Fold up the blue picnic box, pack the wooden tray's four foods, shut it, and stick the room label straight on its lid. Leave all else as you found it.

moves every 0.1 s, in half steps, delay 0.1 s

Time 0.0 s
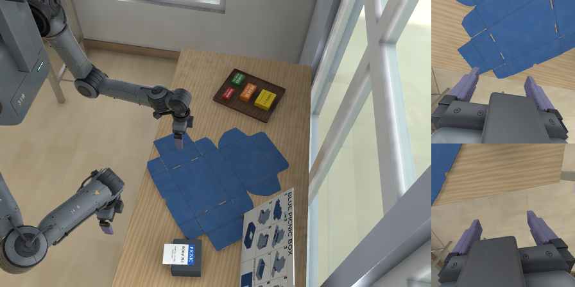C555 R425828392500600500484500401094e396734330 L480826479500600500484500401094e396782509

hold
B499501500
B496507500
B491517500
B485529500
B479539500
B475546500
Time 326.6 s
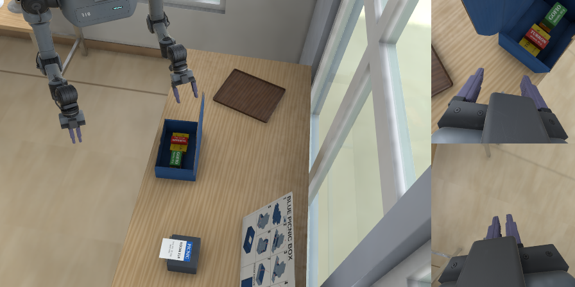C555 R369855490505593463407490463015e322835581 L482854553523584452409502459076e435832660

B505458550
B506452556
B507446562
B508441568
B508438573
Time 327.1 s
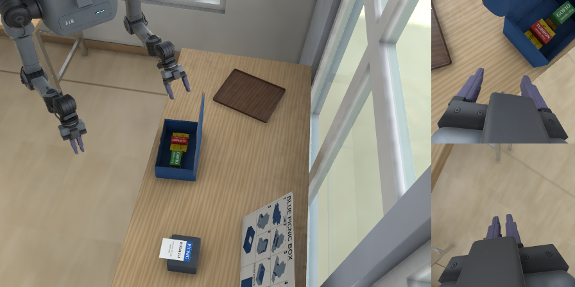C555 R374855477511593465416490447015e312835560 L474854560532584457418502443076e410832657

B509435576
B510433578
B510432580
B510431581
B511431581
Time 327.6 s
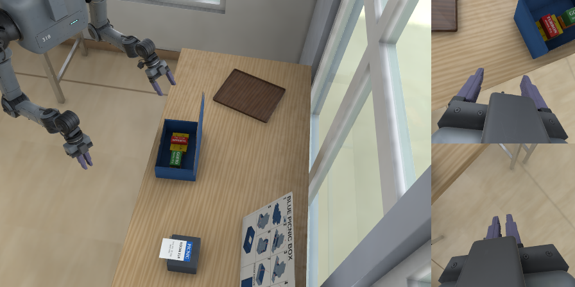C555 R387855459521593469435490425015e304835521 L458854567543584468438501422076e369832642

B511432580
B510434577
B509437574
B508441570
B507445565
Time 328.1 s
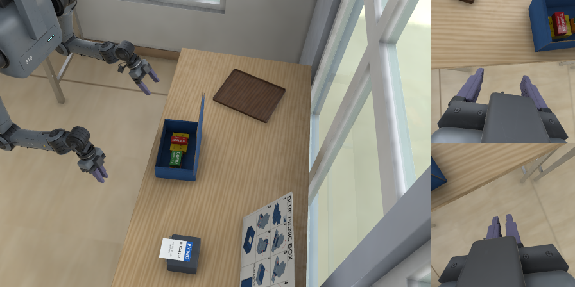C555 R407855445530593478462490408015e309835473 L439854570551584483467501406076e329832609

B506449559
B505455552
B505461545
L501500504502500499500 B504468538
B502475530
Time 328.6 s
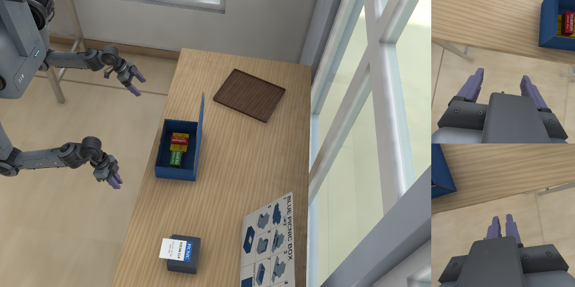C555 R420855439533593484480490402015e318835452 L428854568553584493485501401076e315832590

B501482521
B501489512
hold
hold
hold
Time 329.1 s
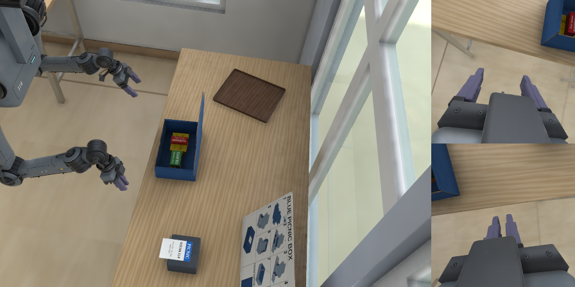C555 R426855438535593486487490401015e322835444 L425854567554584498492502400076e310832583

hold
hold
hold
hold
hold
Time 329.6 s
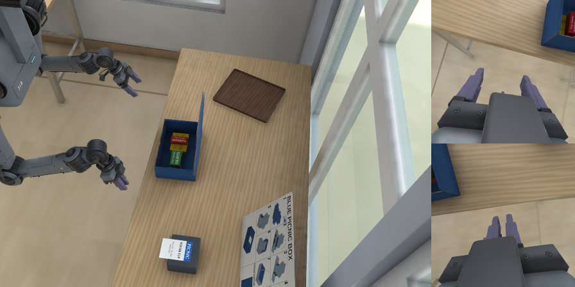C555 R426855438535593486487490401015e322835444 L425854568554584498492502400076e310832583

hold
hold
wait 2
Le496498508
hold
hold
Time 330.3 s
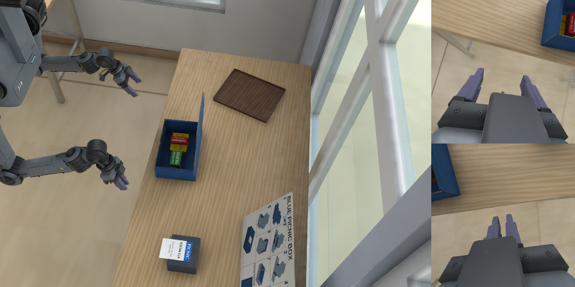C555 R426855438535593486487490401015e322835444 L425854568554584498492502400076e310832584

Le500500500
Le504500505
Re503502514 Le503500503
Re507502525 Le504500499
Re510502528 Le503500501
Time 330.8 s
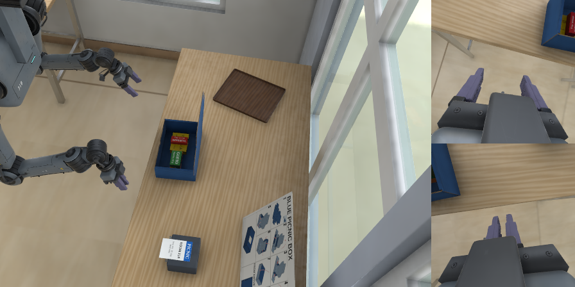C555 R426855438535593486487490401015e322835445 L425854568554584498492502400076e309832585

Re512500528 Le503500501
Re513500530 Le503500501
R513496502501496497540 L515496495499504498500e514506480
R545482507504490488540 L553482481497510492500e546516433
R574470510505484479540 L587472469493516487500e574518397
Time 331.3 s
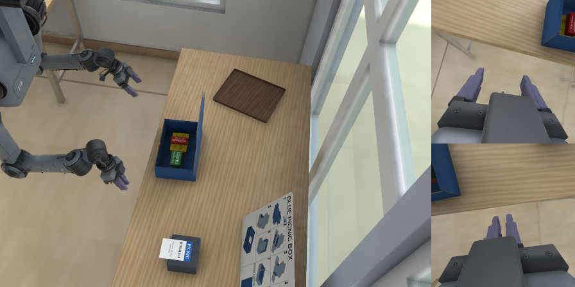C555 R428854439537592488489491401015e328836453 L427853567555584496490502401076e314834579

R585466512505480477540 L600468465493518486500e589508397
R583466513507480476540 L597468464495520485500e593500410
R579468514507480476540 L594468467495520487500e597496438
R578468517507480476532 L594468467495520487500e599492469
R580466516507480476500e558484515 L594466467495518485500e597490500
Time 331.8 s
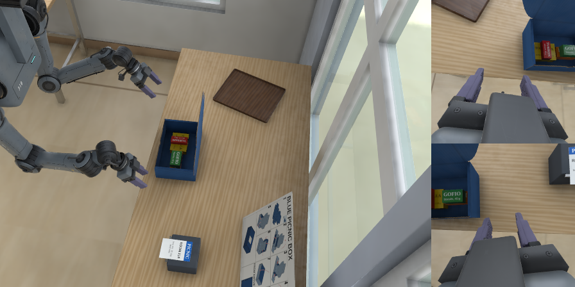C555 R448846442555584500505497400057e339834457 L451846559562576483474499403076e334834560

R579466514507480476500 L594466467495518485500e594486507
R579466514507480476500 L594466467495518485500e590480502
R579466513507480478500 L594468465493518486500e585474502
R579468514507482478500 L594472465493518487500e583472507
R578478517505484479500 L590480466495516487500
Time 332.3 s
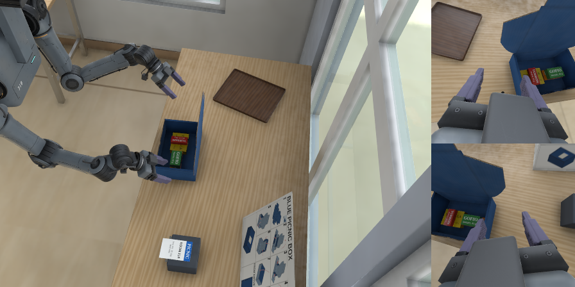C555 R472836447571568519525501403075e358827459 L480836548568565466456499410076e364828560

R572500517503488484500 L580498468497512491500
R565518517501492491500 L566520466498508494500
R560534519 L559536469
R548536515 L544538476
R524524507 L521524488
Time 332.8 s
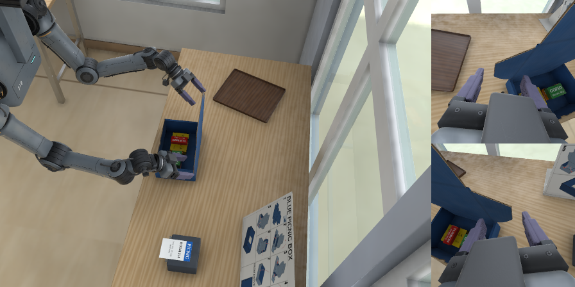C555 R491839452575560527534500406075e366823452 L500839539568560458448500414076e377823566

hold
hold
R498502501
hold
hold
